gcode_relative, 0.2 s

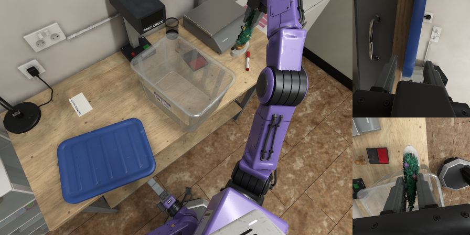R 313 -683 428, 5 -9 -99, -95 31 -7, 23. L 360 -86 13, 98 -22 0, 0 0 100, 50. Camera 206 -30 905, 23 -37 -90, -84 -54 0

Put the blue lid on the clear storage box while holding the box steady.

T1 G91 G1 X11.9 Y20.3 Z0.5 A0.4 B0.5 C0.0 S17.2
T2 G91 G1 X16.8 Y-4.2 Z0.8
